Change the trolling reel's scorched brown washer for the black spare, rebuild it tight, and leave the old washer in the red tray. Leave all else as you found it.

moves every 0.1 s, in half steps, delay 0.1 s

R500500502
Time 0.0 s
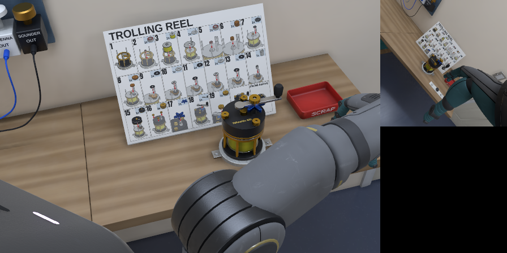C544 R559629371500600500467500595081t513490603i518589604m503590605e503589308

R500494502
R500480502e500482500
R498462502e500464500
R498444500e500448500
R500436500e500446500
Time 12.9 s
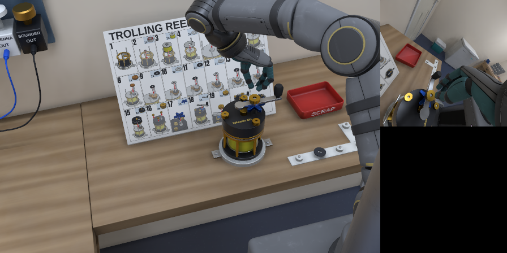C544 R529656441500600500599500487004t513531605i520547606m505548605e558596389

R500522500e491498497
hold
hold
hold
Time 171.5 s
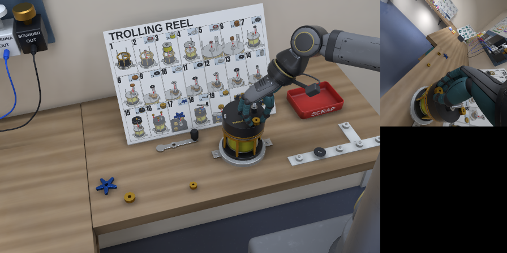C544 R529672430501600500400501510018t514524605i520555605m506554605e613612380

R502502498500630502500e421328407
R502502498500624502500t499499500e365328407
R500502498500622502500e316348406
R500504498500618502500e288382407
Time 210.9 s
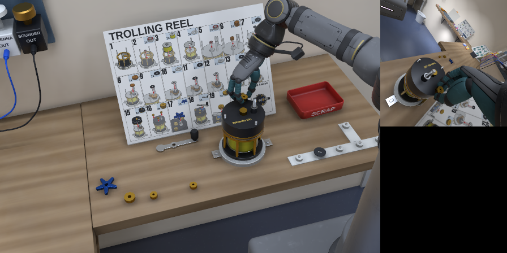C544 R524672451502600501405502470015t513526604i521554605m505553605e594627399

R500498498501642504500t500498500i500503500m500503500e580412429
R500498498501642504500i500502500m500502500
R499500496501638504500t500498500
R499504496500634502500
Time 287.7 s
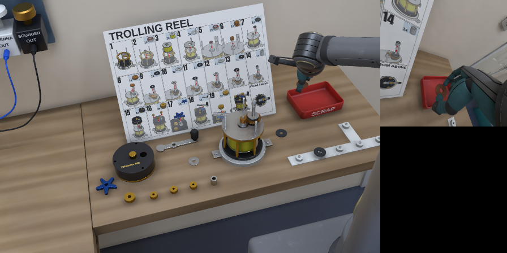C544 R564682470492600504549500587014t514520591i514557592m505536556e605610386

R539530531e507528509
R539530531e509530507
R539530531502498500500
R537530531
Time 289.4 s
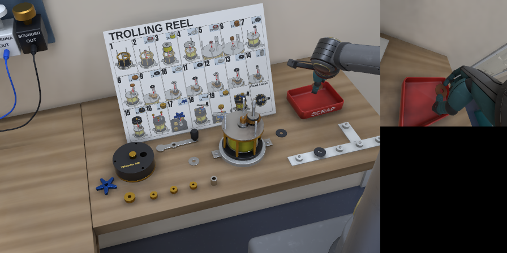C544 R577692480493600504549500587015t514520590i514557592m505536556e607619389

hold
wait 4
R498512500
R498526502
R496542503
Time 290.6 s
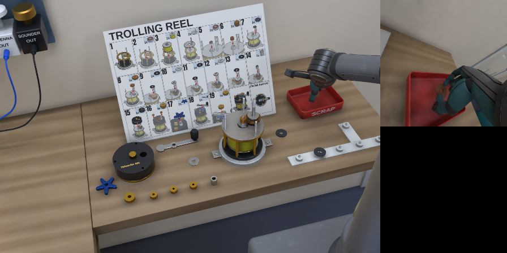C544 R576702480493600504549500587015t514520590i514557592m505536556e606624392

R500530500
R500516500
hold
R500502500
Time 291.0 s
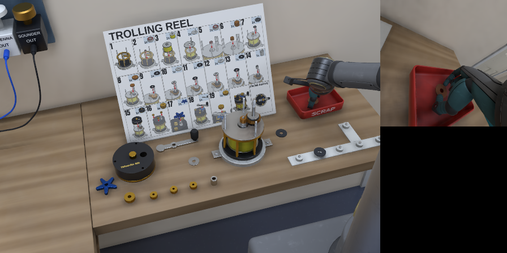C544 R577706480493600504549500587015t514520590i514557592m505536556e606627393

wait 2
Rt500501500i501498500
Rt500501500i500499500
Rt500499500i500501500
Rt500498500i500502500
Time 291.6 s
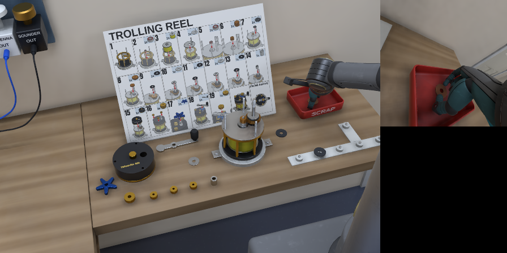C544 R576706480493600504549500587015t514520591i514557592m505536556e606627393

Rt500497500i500503500
Rt499494500i499507500m500500502
Rm500500504
Rt500497500m500500505
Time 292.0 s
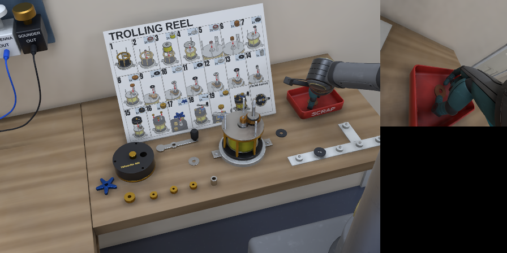C544 R576706480493600504549500587021t513516591i514562592m505536557e606627393

Rt500499500i500502499
Rm500500502
R500490500m500500501
R500472500m500500501
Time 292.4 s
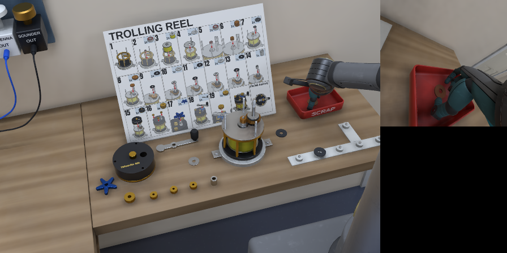C544 R576706480493600504549500587025t513514591i513565591m505536561e606626393

R500450500
R500432500
R497432480e515462478
R494450444
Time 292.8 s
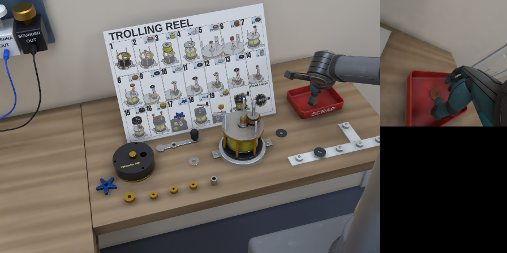C544 R577698480493600505549499587025t513514591i514565591m505536562e606621391

R488474407498502500500
R486496381
R484506369498504500500e534458444
R483512363e532464443
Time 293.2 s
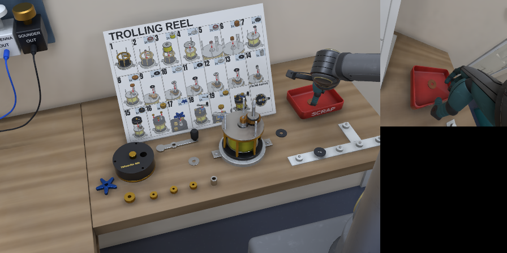C544 R575694465493600505549500587025t513514591i514565591m505536562e612613382

R481512361e528468445
R481514361498502500500e523470448
R483512375e518476457
R487508401498504500500
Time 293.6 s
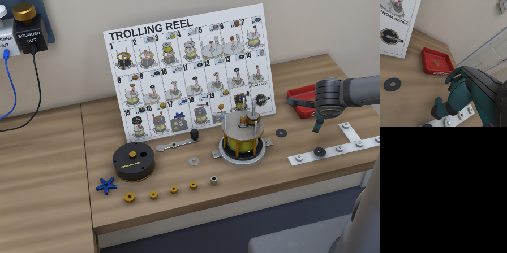C544 R571696442493600505550499586025t513514591i514565591m505536562e616608373

R490506435
hold
R498502488
hold
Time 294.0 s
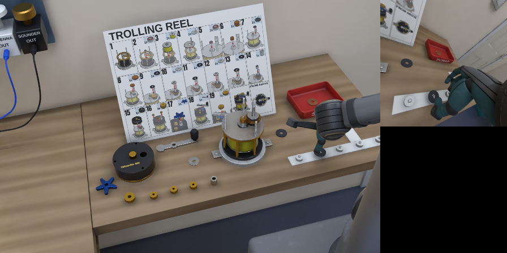C544 R570697432493600505552500586025t513514591i514565591m505536562e617606371

hold
hold
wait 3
R502512502
R505526503
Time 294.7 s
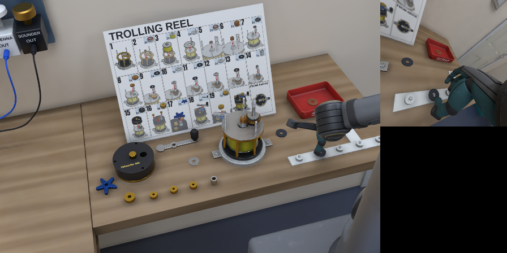C544 R570697431493600504552500586025t513514591i514565591m505536562e617606371

R505540503
R503544504
R502538502
R502528502
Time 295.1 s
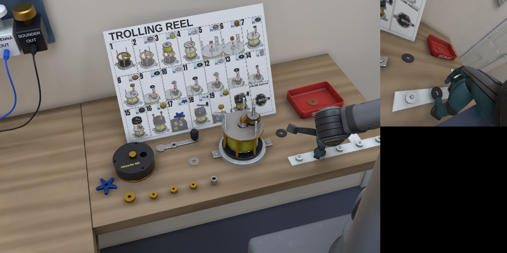C544 R571703432493600504552500586025t513514591i514565591m505536562e617611374

R500516500
hold
R500502500
Rt500503500i500497500
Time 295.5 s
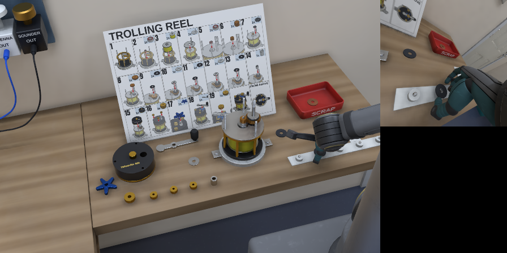C544 R571706432493600504552500586025t513514591i514565591m505536562e618612375

Rt501505500i500495500
hold
Ri501495500
Ri500495500
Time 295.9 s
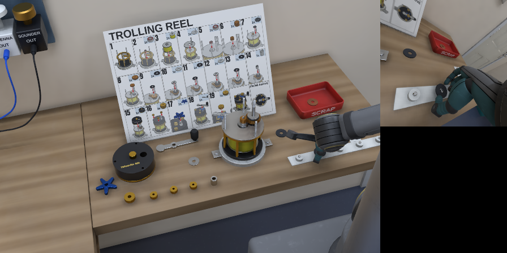C544 R571706432493600504552500586018t514518591i514560591m505536562e618612375

Rt500501500
Rt500502500i500496501
Rt500499500i500499500
Rt500502499i500498499m500500499
Ri501497498m500500498
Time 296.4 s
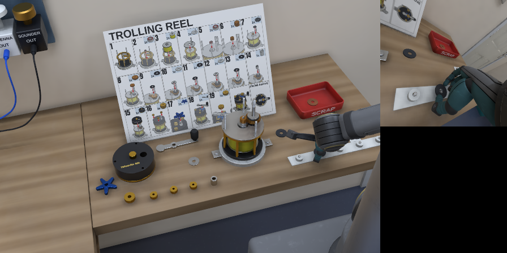C544 R571706432493600504552500586016t514519591i514557592m505536562e618612375

Rt500505499i500496499m500500497
hold
Ri501495499m500500497
Rt500505498i501494498
Rt500506498m500500497
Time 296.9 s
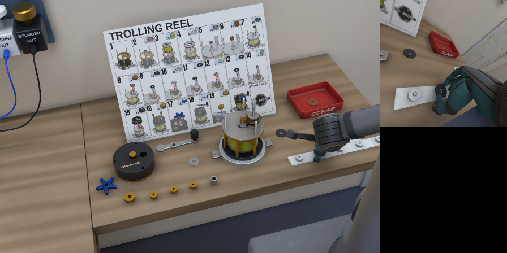C544 R571706432493600504552500586015t514520591i514557592m505536558e618612375

hold
hold
R498490500i501493498m500500498
R496478501
R490464503
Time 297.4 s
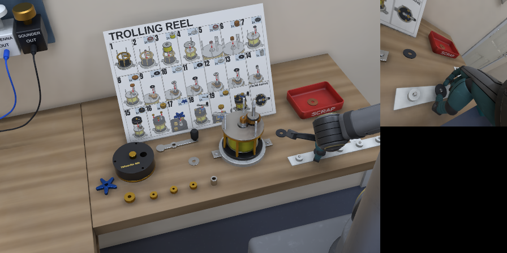C544 R570704431493600504552500586014t514520591i514557592m505536555e617611374

R484458504t501504498i501495498m500501498
R477454506t501502498i501496498m500501499
R473454506t500502499m500501500
R469454507m500500502e490484500
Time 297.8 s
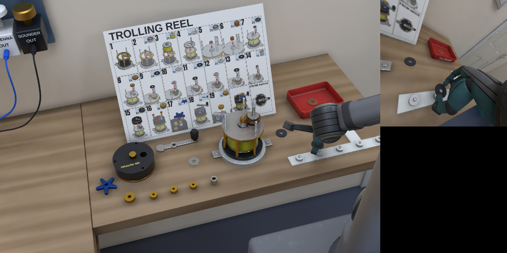C544 R567697432493600504552500586015t515520591i514557592m505537554e615607373

R469454509
R471454508
R471454508
R471454506
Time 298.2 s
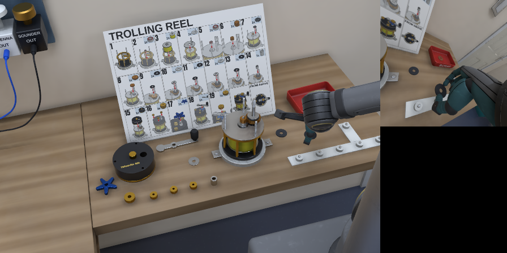C544 R562689433493600504552500586015t514520591i514557592m505537556e613604373

R469454507
R469454507
R469454507
R471454506
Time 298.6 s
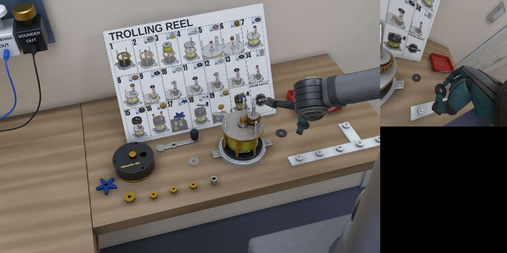C544 R557681435493600504552500586015t514520591i514557592m505537556e611601374

R471454506
R471452508
R469454509e489492506
R469454507e489494508
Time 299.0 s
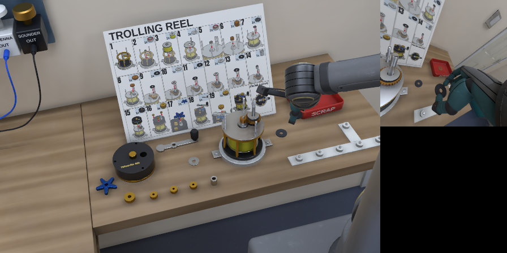C544 R552675435493600504552500586015t514520591i514557592m505537556e609599374

R469454507
R469454507
R465458509
R461462510
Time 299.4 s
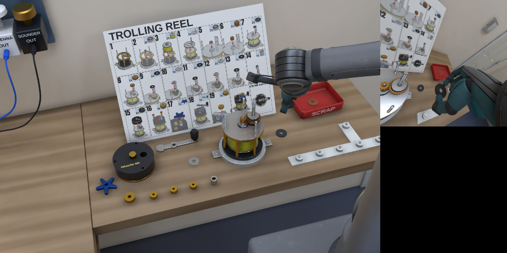C544 R547667437493600504552500586015t514520591i514557592m505537556e606598375

R457468511
R453476511
R449482512
R447490512
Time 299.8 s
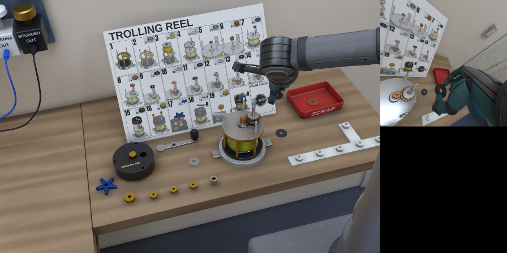C544 R540662438493600504552500586015t514520591i514557592m505537556e601596378

R447494512e460506532
R451498511
R459500510
R473500506
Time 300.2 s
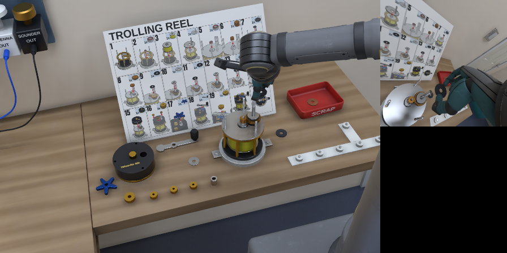C544 R530661440493600504552500586015t514520591i514557592m505537556e593597385

hold
hold
hold
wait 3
R500510500
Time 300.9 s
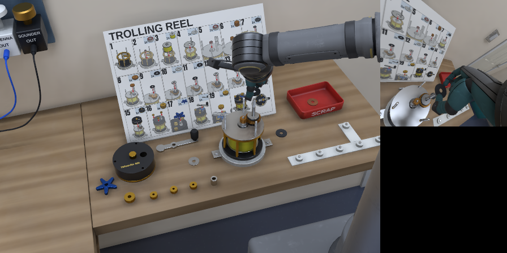C544 R528661441493600504552500586015t514520591i514557592m505537556e591597385

R500522500
R500528500
R502526500
R502520500
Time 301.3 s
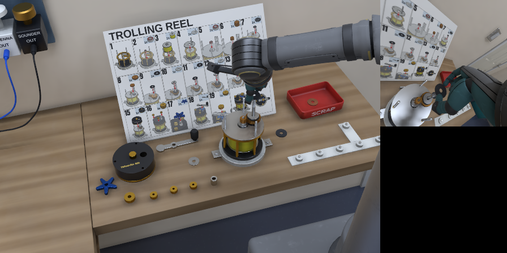C544 R528665441493600504552500586015t514520591i514557592m505537556e591597386

R502514502
hold
hold
hold
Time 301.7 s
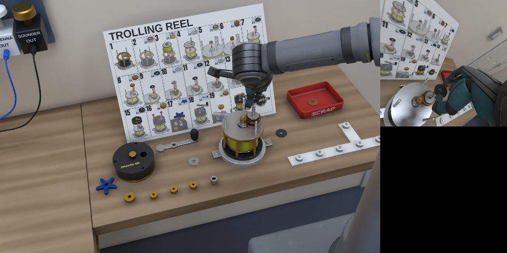C544 R529666441493600504552500586015t514520591i515557592m505537556e591598387

hold
R500500500
hold
hold
R500490500
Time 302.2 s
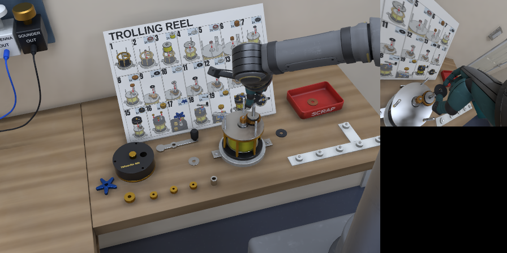C544 R529666441493600504552500586015t514520591i515557592m505537556e591598387

R500478500
R500468500e507494493
R502466500
R502476500
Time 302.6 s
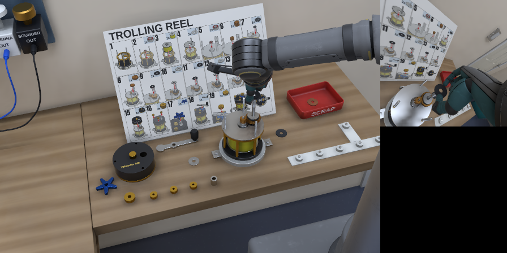C544 R528662441493600504552500586015t514520591i515557592m505537556e591597386

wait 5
R500500502
hold
hold
R502500502
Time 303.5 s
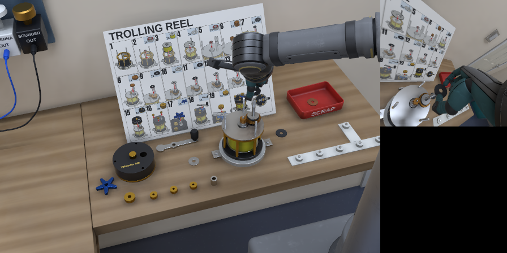C544 R529661441493600504552500586015t514520591i515557592m505537556e591597385

hold
hold
hold
R500510500
R502522500
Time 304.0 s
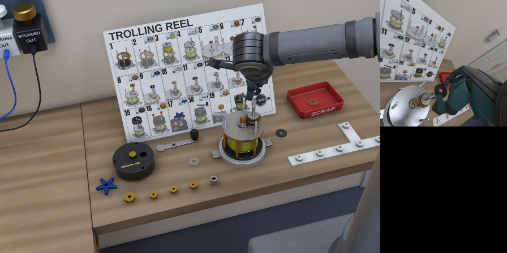C544 R529661441493600504552500586015t514520591i515557592m505537556e591597385

R502528502
R502526502
R500518502
R500514500t501502499m500500501
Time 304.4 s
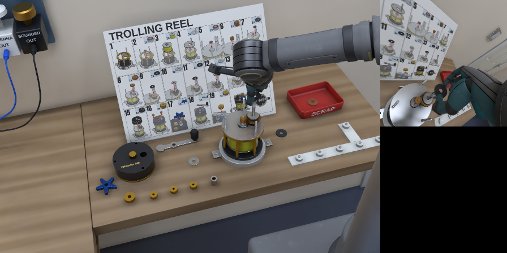C544 R529666441493600504552500586015t514520591i515557592m505537556e591598386

hold
hold
hold
hold
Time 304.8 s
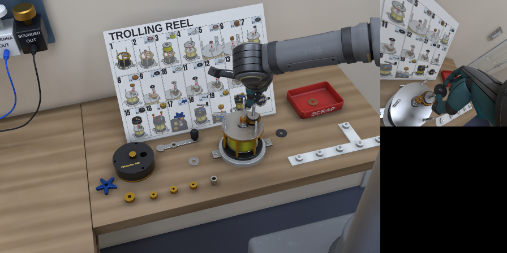C544 R529666441493600504552500586015t515520591i515557592m505537556e591598387

hold
hold
R500508502
R500518502
R500532502
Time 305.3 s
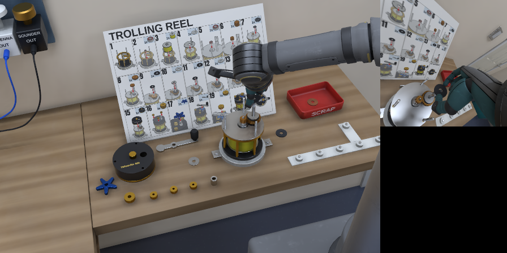C544 R529667441493600504552500586015t515520591i515557592m505537556e591598387

R500546502m500500499e498520516
R500550500
R500550500
R500540500
